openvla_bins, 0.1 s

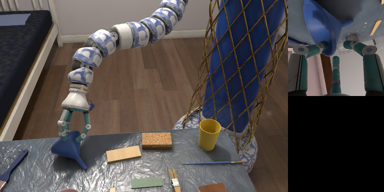R -248 138 865, -13 98 -14, 60 -3 -80, 39, tips 0 -27 146, 24 13 147, -24 14 147. Camera 732, 0 -80 -60

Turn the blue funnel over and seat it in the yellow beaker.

128 128 128 128 128 128 56 128 128 128 127 127 128 129 128 128
